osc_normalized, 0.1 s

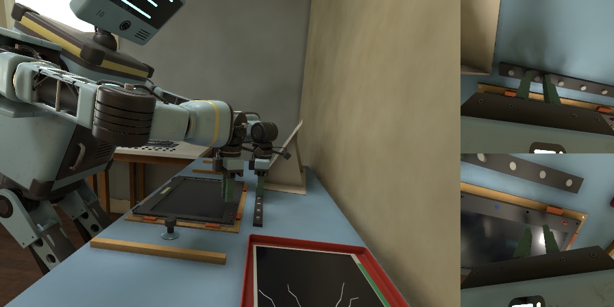R 532 -84 50, -1 0 -100, 45 -89 0, 24. L 627 80 17, 0 0 -100, 0 -100 0, 24. Base. Camera 619 -767 311, -12 97 -19, 99 13 5

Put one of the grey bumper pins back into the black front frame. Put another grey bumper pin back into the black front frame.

[0.090, -0.032, 0.000, 0.000, -0.005, -0.110, 0.56, 0.000, 0.000, 0.000, 0.000, 0.000, 0.000, 0.56, 0.000, 0.000, 0.000]
